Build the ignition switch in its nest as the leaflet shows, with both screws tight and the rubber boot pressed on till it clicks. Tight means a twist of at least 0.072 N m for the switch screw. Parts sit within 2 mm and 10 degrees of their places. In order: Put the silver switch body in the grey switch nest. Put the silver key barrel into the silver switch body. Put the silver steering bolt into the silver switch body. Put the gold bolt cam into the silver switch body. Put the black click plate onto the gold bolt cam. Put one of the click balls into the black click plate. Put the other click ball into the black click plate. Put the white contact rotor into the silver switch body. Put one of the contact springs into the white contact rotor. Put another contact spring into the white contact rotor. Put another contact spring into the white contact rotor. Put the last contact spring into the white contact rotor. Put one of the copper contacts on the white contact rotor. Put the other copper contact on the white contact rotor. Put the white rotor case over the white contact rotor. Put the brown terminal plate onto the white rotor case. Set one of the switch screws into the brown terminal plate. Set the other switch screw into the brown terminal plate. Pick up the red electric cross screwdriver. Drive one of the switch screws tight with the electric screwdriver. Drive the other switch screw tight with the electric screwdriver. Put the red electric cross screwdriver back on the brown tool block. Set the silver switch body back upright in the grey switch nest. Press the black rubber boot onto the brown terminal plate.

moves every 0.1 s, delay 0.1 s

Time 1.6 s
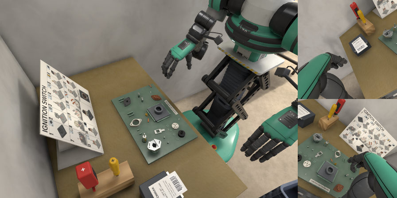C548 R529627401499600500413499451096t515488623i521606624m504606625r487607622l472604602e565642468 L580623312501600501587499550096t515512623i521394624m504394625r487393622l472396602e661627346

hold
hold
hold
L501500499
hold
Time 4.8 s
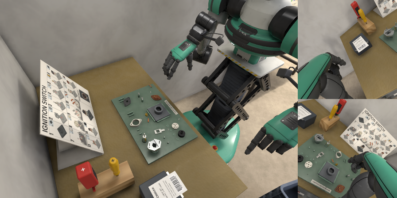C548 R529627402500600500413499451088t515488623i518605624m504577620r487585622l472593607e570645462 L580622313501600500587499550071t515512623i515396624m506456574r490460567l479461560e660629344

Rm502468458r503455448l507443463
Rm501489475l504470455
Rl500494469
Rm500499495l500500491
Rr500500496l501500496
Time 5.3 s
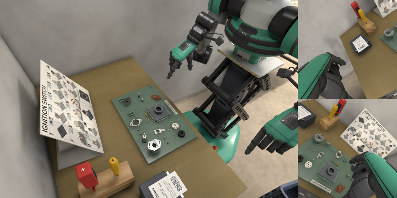C548 R529627402500600500413499451072t515488623i515605624m506544577r490540570l478539562e570645462 L580622313501600500587499550071t515512623i515396624m506456574r490460566l479461560e660629344

hold
hold
hold
L498501501501500500500
L494503502503499500500
L487507504505498501500
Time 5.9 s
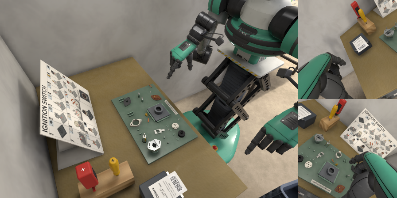C548 R529627402500600500413499451072t515488623i515605624m506544574r490540567l479539560e570645462 L579623313501600501587499550071t515512623i515396624m506456574r490460566l479461560e660629344

L480510506507497501500
L473514509509496501500
L466516512511495501500
L460519516513494500500e473502499
L455520521513494499500e469499498
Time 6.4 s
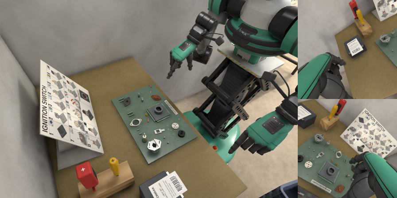C548 R529627402499600500413499451072t515488623i515605624m506544574r490540567l479539560e570645462 L567629318499599516583491555071t515512623i515396624m506456574r490460566l479461560e650630343

L451520525513493498500e466498498
L448520529512492497500e462496500
L446520532510491495500e460492500
L446520534507491494500e459488501
L449519534504491493500e459486501
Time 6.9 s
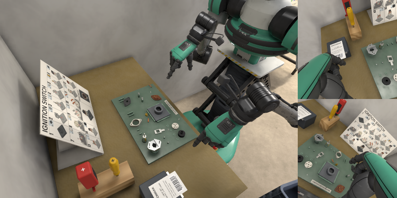C548 R529627401499600500413499451072t515488623i515605624m506544574r490540567l479539560e570645463 L541639333503593537574474562071t515512623i515396624m506456574r490460566l479461560e630627343

L452518533501490493500e460483502
L456516529497489494500e461480503
L460514523494488494500e463477504
L465511516491487495500e465474504
L470508509489487497500e469473504
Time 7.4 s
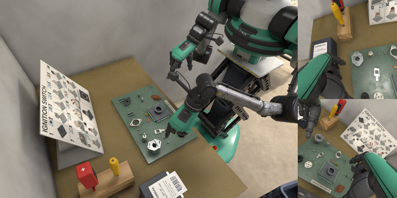C548 R529627402499600500413499451072t515488623i515605624m506544574r490540567l479539560e570645462 L518648347508593535558467575071t515512623i515396624m506456574r490460566l479461560e610616345

R500499500 L474504501487487498500e473473506
L478500495486487500500e476474506
L481496490486488501500e479476506
L485494487487489502500e483479505
L488492485488491502500e486481505
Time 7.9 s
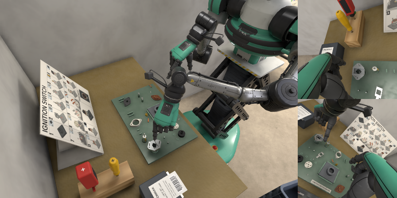C548 R529627402500600500413499451072t515488623i515605624m506544574r490540567l479539560e570645462 L507649346505599517540483590071t515512623i515396624m506456574r490460566l479461560e600606347

L490492487490493502500e490484505
L493492489492495502500e493488503
L496494494495496502500e496493502
L498497497497498501500e499497501
L500499499
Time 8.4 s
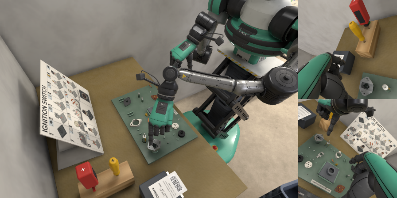C548 R529627402500600500413499451072t515488623i515605624m506544574r490540567l479539560e570645462 L502646339500600501529499596071t515512623i515396624m506456574r490460566l479461560e595598349

hold
hold
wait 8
R500499500
R498497497499500503500
R494493491497499508500e489499505
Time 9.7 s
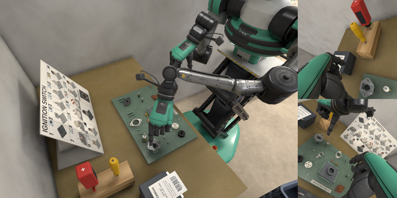C548 R528627401498600499413498451072t515488623i515605624m506544574r490540567l479539560e570645462 L502646339500600500529500596071t515512623i515396624m506456574r490460566l479461560e595598349

R489489484496499514500e480497510
R486486478494498518500e472494514
R485484473492496522500e466491518
R486485470491494524500e460488522
R486488468490491525500e456484527
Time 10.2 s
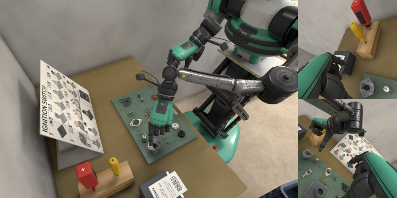C548 R521619389467594488422466448072t515488623i515605624m506544574r490540567l479539560e555641469 L502646339500600500529500596071t515512623i515396624m506456574r490460566l479461560e595598349

R486494468490488525500e454478532
R486502471491486523500e454472537
R483512478493484519500e456466540
R477522487495483515500e460462544
R470532498498483511500e465459546
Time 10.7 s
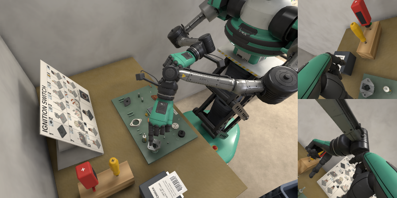C548 R511621375441573466454435440072t515488623i515605624m506544574r490540567l479539560e533626487 L502646339500600500529500596071t515512623i515396624m506456574r490460566l479461560e595598349

R463537509501483508500e471457547
R458539521503485503500e479458547
R456538532504488499500e486460545
R458534540505491496500e492464542 L500499500
R462530544505494494500e497470537
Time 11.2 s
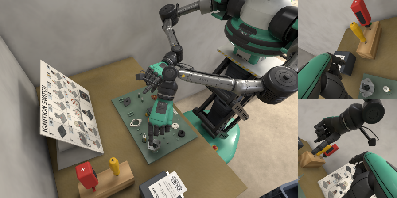C548 R492640386446572457473436428072t515488623i515605624m506544574r490540567l479539560e524606509 L502646339500600500529500596071t515512623i515396624m506456574r490460566l479461560e595598349

R468523542504496493500e501476532
R475517535503498493500e502481524
R484512525502499495500e502486516
R492506514502499497500e501492508
R497501506e500496502
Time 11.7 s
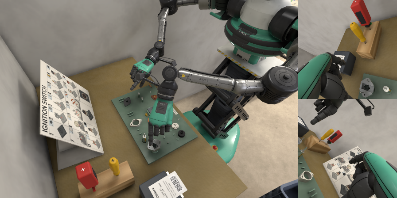C548 R481648402455579458470442424072t515488623i515605624m506544574r490540567l479539560e524598520 L502646339500600500529500596071t515512623i515396624m506456574r490460566l479461560e595598349

hold
R500500500
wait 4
R501499499
hold
hold
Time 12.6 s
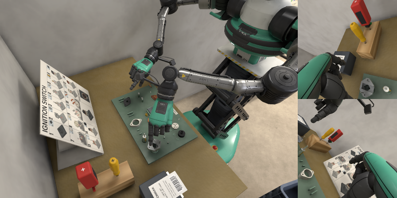C548 R481648402455579458470443423072t515488623i515605624m506544574r490540567l479539560e524598520 L502646339500600500529500596071t515512623i515396624m506456574r490460566l479461560e595598349

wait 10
R500501500t500502501i500494502 L500507500t500498501i500502501
R500504500t500507502i500487502 L501515499t500493501i500507501
R500515500499500500500t500512501i500484498 L502526499t500488501i500512501
R500526500t500513500i500489495 L502533498t500486501i500512500
R500534501t500509500i500491488 L502539498i500504500
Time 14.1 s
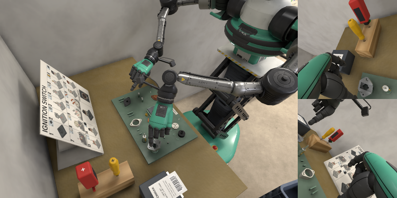C548 R481652402455579458470442424054t515497625i515589624m506544574r490540567l479539560e525602519 L503653338500600500529500596057t515504624i515407626m506456574r490460566l479461560e595602350

R500533501499501500500t500502500i501489485 L501537498500500500500i500503500
R500528501t500502498i501489488 L501530498i499500500
R501519500t500505493i501490495e503512496 L501521499t500498501i500511500m500500499r500500499l500500499
R500509500t500510486i501491499 L501510499500500500500t500499500i500501500m501500500r499500500e499501501
Rt501511484i502488500 L501504500t500493500i501505500m500500499r500500499
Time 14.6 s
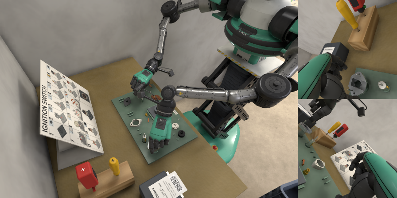C548 R481666402455579458470442424035t515507620i517572608m506544574r490540567l479539560e527610517 L503668337501600500529500596044t515495625i515416626m506456574r490460566l479461559e595608353

Rt501510489i501489500 Lt500481498i501514499m500500497r500500497l500500498
R501500500t501510495i501495500 Lt500502499i500497499m499500500r500500501l500500501
Rt501510499i500497500 Lr500500501l500500501
Rt501510499 Lt500511500m500500502
Rt501509500i500498500 Li500496500
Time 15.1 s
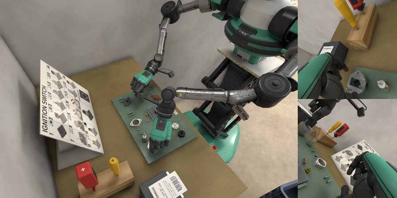C548 R481666402455579458470442424013t517525607i518561608m506543574r490540567l479539560e527610517 L503669337501600500529500596042t515493624i515414625m506457574r490460566l478461560e595607353

Rt500503500i500497499r500500499 L501499500
Rt500504497i501492496m500500498r500500498l500500498
Rt500501500i500500499m500501500r500500499l500500499
Rt501503500i500502501m500500501
Rt501505498i501497499m500500499r500501499l500500499
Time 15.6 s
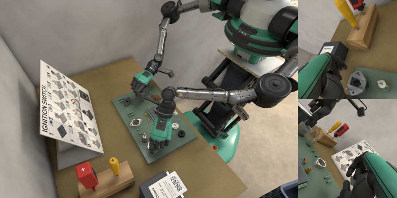C548 R481666402455579458470442424003t517532605i519556606m506544573r490540565l479539559e527610517 L503669337501600500529500596046t515495624i515411625m506456574r490460566l478461560e595607352

Rt500501500i500501501m500500501r500500501l500500501
Rt499500501 L499501500
Rm500500501 L498504502
L498506503
L499507504
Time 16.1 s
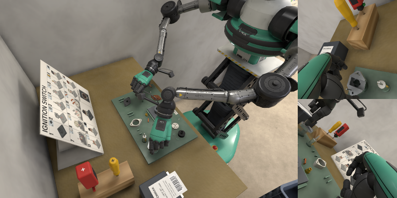C548 R481666402455579458470442424002t517534606i519559608m506544575r490540566l479539560e527610517 L503669337501600500529500596046t515495624i515411625m506456574r490460566l478461560e595607353

L499507502
L500507501
L500507500
L500506500
L500505500
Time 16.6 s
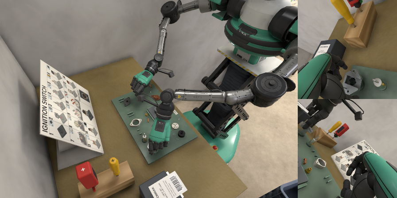C548 R481666402455579458470442424002t517534607i519559608m506544574r490540566l479539560e527610517 L503673338501600500529500596046t515495624i515411625m506456574r490460566l478461560e594609355

hold
hold
hold
Lt500497500i500504500
Lt500495500i500506500
Lt500495500i500506500
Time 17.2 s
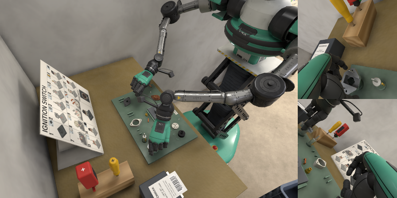C548 R481666402455579458470442424002t517534607i519559608m506544574r490540566l479539560e527610517 L503674338501600500529500596042t515493624i515415625m506456574r490460566l478461560e594609355

Lt500496500i500506500
Lt500496500i500506500
Lt500496500i500505500
Li500505500
Lt500501500i499500500
Lt500494500i500506500m500500499l500500499
Lt500487499i501513499m500500497r500500497l501500497
Lt501483498i502517497
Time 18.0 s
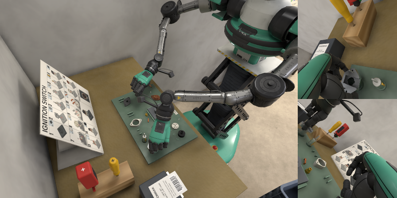C548 R481666402455579458470442424002t517534607i519559608m506544574r490540566l479539560e527610517 L503674338501600500529500596032t515487625i515422625m506456573r490460566l478461559e594609355

Li502517497m500500497r500500497l501499497
Lt501481497i502519496m500500497r500500497l501499497
L500497501m500500497
L500494501m500500497r500500497l500500498
L500489500m500500497r500500497l500500498
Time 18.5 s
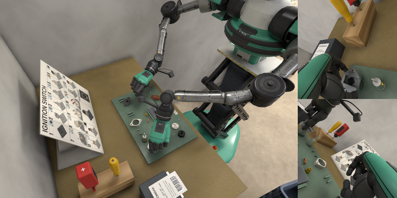C548 R481666402455579458470442424002t517534607i519559608m506544574r490540566l479539560e527610517 L503674339501600500529500596031t515486624i515423625m506456568r490460561l479460554e594609355

L500487500
L500490500m500500497r500499498l500499498
L501495500500500499500
hold
L500499500m500499498r499499499l500499499
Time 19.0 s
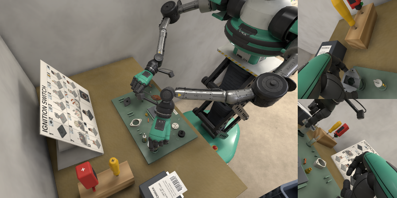C548 R481666402455579458470442424002t517534607i519559608m506544574r490540566l479539560e527610517 L503670338502600500529499596031t515486624i515424625m506456564r490459557l479459552e594608354

hold
hold
L501498507r500498499
L503496516500500501500
L504495529
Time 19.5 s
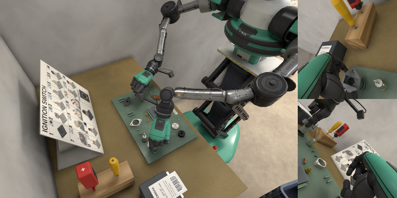C548 R481666402455579458470442424002t517534607i519559608m506544574r490540566l479539560e527610517 L503670340502600500529499596031t515486624i515424625m506455562r490458556l478458551e594608354

L506493538e500500501
L506491548e496500505
L507490552e495501507
L507491555501500500500e493503511
L507490555e491503513
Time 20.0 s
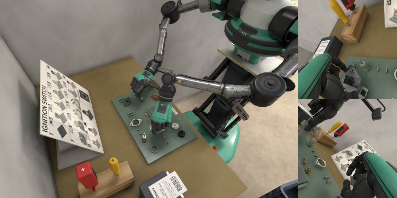C548 R481666402455579458470442424002t517534607i519559608m506544574r490540566l479539560e527610517 L506667362500600500529500596031t515486624i515424625m506455562r490457556l478458551e593609357

L507490553e490502515
L507492550500500500500e489503517
L505492540e491501515
L504494530
L502500518
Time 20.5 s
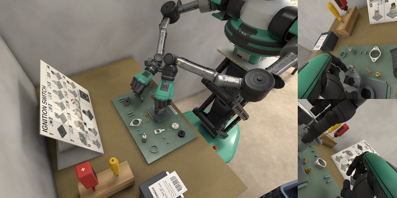C548 R481666402455579458470442425002t517534607i519559608m506544574r490540566l479539560e527610517 L509662385500600500529500596031t515486624i515424625m506455562r490457556l478458551e588610364

L501505510
L501505504
hold
hold
hold
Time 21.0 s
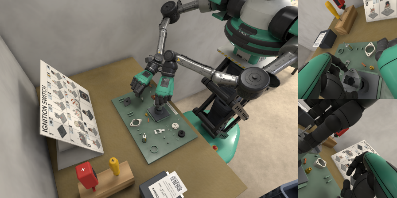C548 R481666402455579458470442424002t517534607i519559608m506544574r490540566l479539560e527610517 L509664389500600500529500596031t515486624i515424625m506455562r490457556l478458551e588611366

L500499500500501501500
L499500500501501502500
L499502500
L500502500
L501502500
L501502500
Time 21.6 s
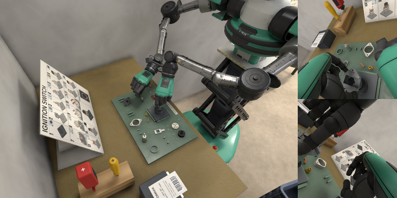C548 R481666402455579458470442424002t517534607i519559608m506544574r490540566l479539560e527610517 L509665389498600501530499595031t515486624i515424625m506455562r490457556l478458551e588612365

L500502500
L500502500
hold
hold
hold
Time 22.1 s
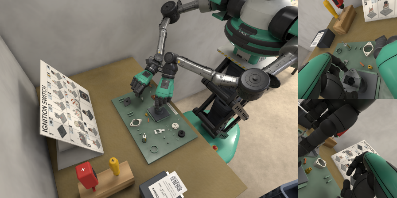C548 R481666402455579458470442424002t517534607i519559608m506544574r490540566l479539560e527610517 L509666389498600501530499595031t515486624i515424625m506455562r490457556l478458551e588612365

L500503500
L500507500
L501509500
L501508500
L500506500
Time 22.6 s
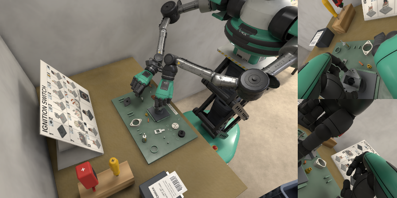C548 R481666402455579458470442424002t517534607i519559608m506544574r490540566l479539560e527610517 L509669389498600501530499595031t515486624i515424625m506455562r490457556l478458551e589614366

L500504501
hold
hold
hold
L500499500t501491499i501509499
Lt500501500i500501500
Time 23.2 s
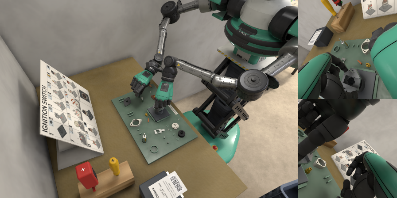C548 R481666402455579458470442424002t517534607i519559608m506544574r490540566l479539560e527610517 L509671390498600501530499595032t515486624i515424625m506455562r490457556l478458551e589614367

Li500499500
Lt500501500i500498500
Lt500501500i500498500
Lt500502500i500498500
Lt500505500i500494500m500501504r500501504l500501503
Lt500503500m500501506
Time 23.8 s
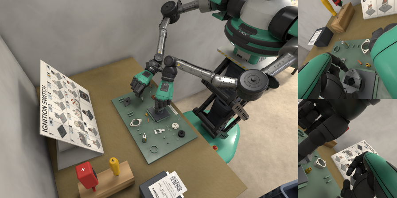C548 R481666402455579458470442424002t517534607i519559608m506544574r490540566l479539560e527610517 L509671390498600501530499595037t515490625i515420625m506455563r490457556l478458551e589614367

Lt500501500m500500507r500502507l501502506
Lm500500506
Lm500500505r500499503l500500503
Lm500500504r500500502l500500502
hold
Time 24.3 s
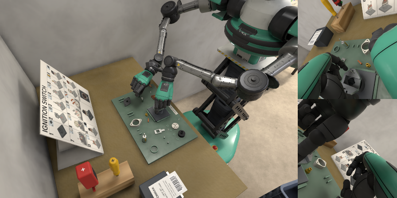C548 R481666402455579458470442424002t517534607i519559608m506544574r490540566l479539560e527610517 L509671390498600501530499595041t515492625i515415625m506456573r490459564l478460557e589614367

Lr500501502
Ll500500501
hold
L500495500
L500489500
L500482500
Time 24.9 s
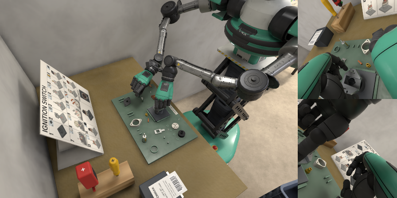C548 R481666402455579458470442424002t517534607i519559608m506544574r490540566l479539560e527610517 L509669389498600501530499595041t515492625i515415625m506456574r490459566l478460559e589614366

L501479500
L501481500
L500485500e497491498
L500492500
hold
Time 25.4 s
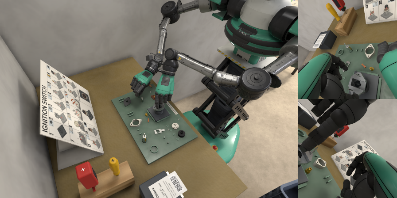C548 R481666402455578458470442424002t517534607i519559608m506544574r490540566l479539560e527610517 L509661390498600501530500595041t515492625i515415625m506456574r490459566l478460559e588610365

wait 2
L500499500
Lt500502500i500497500
Lt500508501i500490501
Lt500515500i500485500
Lt500517498i501484498
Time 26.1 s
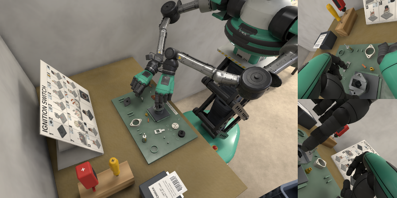C548 R481666402455579458470442424002t517534607i519559608m506544574r490540566l479539560e527610517 L509661390498600501530499595055t515500625i514404626m506456574r490459566l478460559e588610365

Lt500512498
hold
hold
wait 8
L500492499t500491501i499504501
L499484497t500486501i499509501
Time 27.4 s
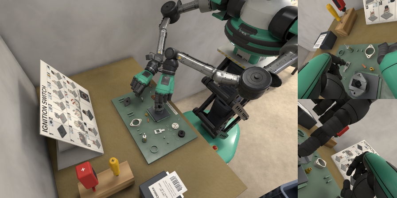C548 R481666402455579458470442424002t517534607i519559608m506544574r490540566l479539560e527610517 L509661390498600501530499595070t515512623i515396624m506456574r490459566l478460559e588610364

L496480490499504500500t500486499i500512500
L493483484499509500500t500488494i500507499
L494489485500514500500t500488487i500504497
L496495491500517500500t501489485i500506490
L498499495500519500500t501491489i501511483
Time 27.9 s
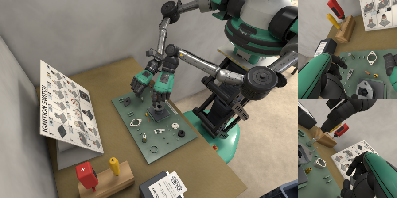C548 R481666402455579458470442424002t517534607i519559608m506544574r490540566l479539560e527610517 L506653384499600501543500590039t515488615i515411624m506456574r490459566l478460559e590606358

L498500496500520500500t501489494i501510485
L498501494500520500500t501489498i501509492
L497501492500520500500t501488499i501510498e512495483
L496502489500520500500t501493500i502511500e512494484
L495502488500520500500i501512500
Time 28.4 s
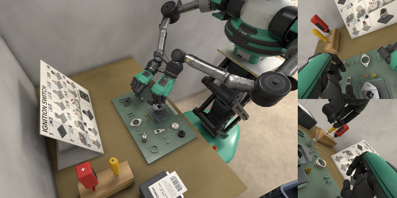C548 R481666402455579458470442424002t517534607i519559608m506544574r490540566l479539560e527610517 L505654381499600501571500570014t517472606i517430608m506456574r490459566l478460559e596605350

L494501488500520500500i500505500
L495502489500520500500t500497500i500503500
L495502488500519500500t500503499i501503499m500500499
L495502487500519500500t500502500i500503500m500501500
L495501488501519501500t500498500i500502500m500500501
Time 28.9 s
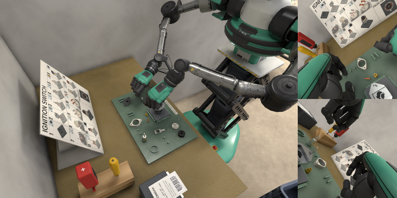C548 R481666402455579458470442424002t517534607i519559608m506544574r490540566l479539560e527610517 L502655375500600501591500542007t518470606i518439608m506456574r490460566l478460559e602604345

L495502488500520501500m500500501
L495502488500520500500t500499499i500502499
L495502488500520500500t500497498i501505498m500500498r500500499l501500499
L494501488500519500500t500500499i500501500m500499500r500501500l501500500
L494501487500519501500t500496499i500503499m500500499r500500499l500500499
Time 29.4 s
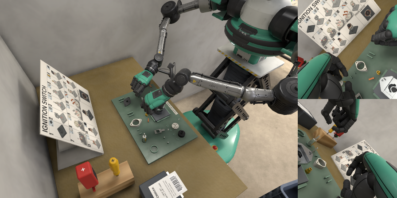C548 R481666402455579458470442424002t517534607i519559608m506544574r490540566l479539560e527610517 L499656369500600501600500508002t518467605i519442607m506457573r490460565l479460559e604603343

L494501487500520500500t500500501i500497501m500500501r500500501l500500501
L496502488500520500500e496497501
L496501492500518501500
L497501494499515501500
L498506496499509500500
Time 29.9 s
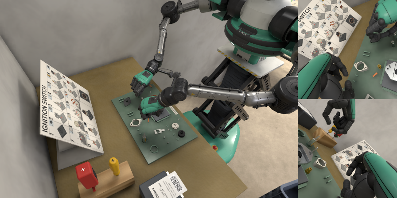C548 R481666402455579458470442424002t517534607i519559608m506544574r490540566l479539560e527610517 L497657363500600501597500475003t518466606i519440608m506457574r490460566l479461560e602603344

L499511495
L499509497
hold
L500500500
hold
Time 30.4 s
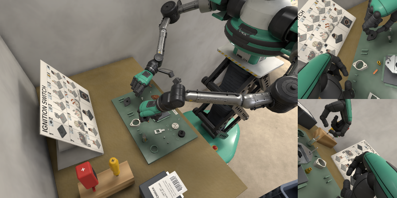C548 R481666402455579458470442424002t517534607i519559608m506544574r490540566l479539560e527610517 L496660362500600500595500470003t518466606i519440608m506457574r490460566l479461560e602604345

hold
R500499500
hold
Re498501502 L500499500e500502498
R500499500e497502502 Le500505496
Re496504503 Le501507495
Re496503504 L500497500e501507494
Re495505504 Le500509493
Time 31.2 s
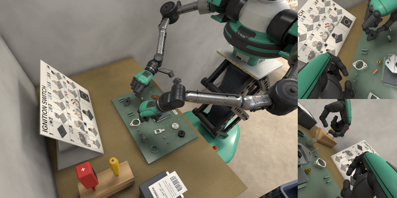C548 R481666402455579458470442424002t517534607i519559608m506544574r490540566l479539560e526612518 L496660362500600500595500470003t518466606i519440608m506457574r490460566l479461560e602606343

R500498501e494506505 Le500511492
R500498500e494507505 Le499513492
Re494507505 Le499513492
Re494508504 Le499514492
R500498500e494508505 Le498514492
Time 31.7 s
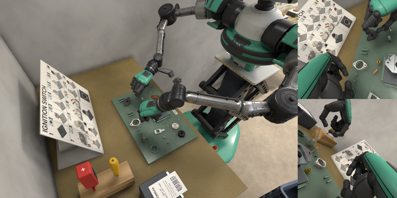C548 R481666402455578458470442425002t517534607i519559608m506544574r490540566l479539560e523615520 L496660362500600500595500470003t518466606i519440608m506457574r490460566l479461560e602613339

Re494509505 Le498515492
Re494510505 Le498515492
Re494510504 Le497515492
Re494511504 Le497515492
R500499500e495512504 Le496516492
